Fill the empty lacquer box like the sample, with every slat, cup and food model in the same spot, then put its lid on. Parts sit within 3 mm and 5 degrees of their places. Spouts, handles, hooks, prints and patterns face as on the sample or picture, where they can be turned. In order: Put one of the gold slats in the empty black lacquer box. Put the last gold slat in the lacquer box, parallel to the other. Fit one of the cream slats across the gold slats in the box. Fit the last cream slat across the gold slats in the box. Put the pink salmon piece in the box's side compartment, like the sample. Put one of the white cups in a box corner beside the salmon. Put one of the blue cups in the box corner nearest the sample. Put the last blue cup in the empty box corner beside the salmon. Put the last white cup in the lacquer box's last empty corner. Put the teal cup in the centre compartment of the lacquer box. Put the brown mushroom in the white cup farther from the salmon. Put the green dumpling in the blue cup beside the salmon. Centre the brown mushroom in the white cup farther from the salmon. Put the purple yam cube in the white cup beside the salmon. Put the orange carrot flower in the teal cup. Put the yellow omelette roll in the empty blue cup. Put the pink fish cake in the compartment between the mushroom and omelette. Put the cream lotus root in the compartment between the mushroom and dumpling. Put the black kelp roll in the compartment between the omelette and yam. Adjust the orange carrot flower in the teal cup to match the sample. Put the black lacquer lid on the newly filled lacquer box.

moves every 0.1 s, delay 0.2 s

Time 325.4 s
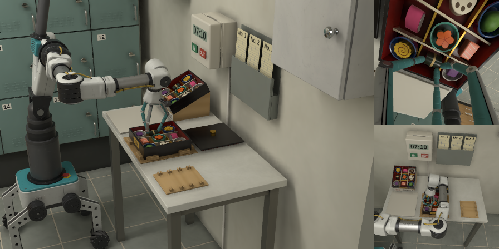C526 R456757765488599512406493466028t500461699i507511700m492505699e385688714

Rt500504499
Rt500505500m501499498
Rt500495500i505496499m497502499
Rt500492501i503498500
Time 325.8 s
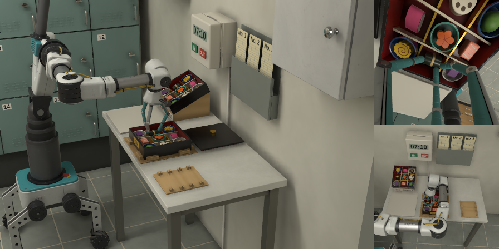C526 R456757765488599512406493466027t500461699i507511700m492503700e385688714

Rt500492500m495503501
Rt500494500m498502501
Rm499501501
Rt500495499
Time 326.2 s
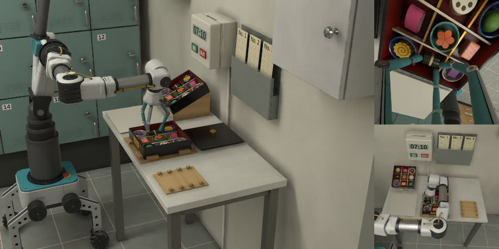C526 R456758765488599512406493466033t500455699i508508699m489505700e385688714

Rt500496499
hold
Rt500497501
Rt500498501
Rt500500501
Rt500500501
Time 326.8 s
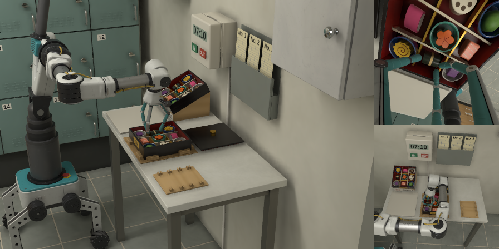C526 R456758765488599512406493466034t500454698i508508699m488506700e385688714

Rt500500501
hold
Rt500498500
Rt500495500i504495501m502499499
Rt500493500
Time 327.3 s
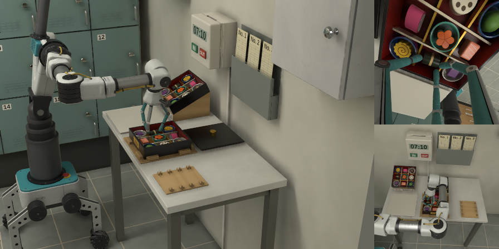C526 R456758765488599512406493466033t500455699i508508699m488506700e385688714

Rt500492500i503495501
Ri499499500m501500500
Ri497501500
Ri495503499
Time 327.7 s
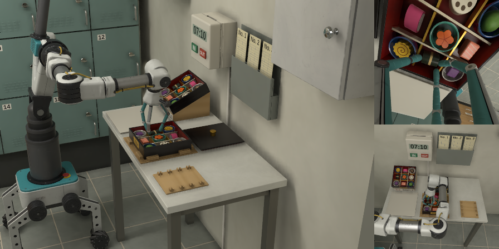C526 R456758765488599512406493466034t500453699i512504700m490505700e385688714

Ri497502500
Ri500500499
Rt500494501i502499500
hold
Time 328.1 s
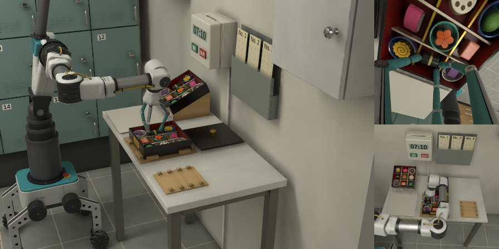C526 R456758765488599512406493466032t500453699i508506699m490505700e385688714

hold
hold
R500500499500495500500t500493500
R499499497501491498500
R499499496501488497500
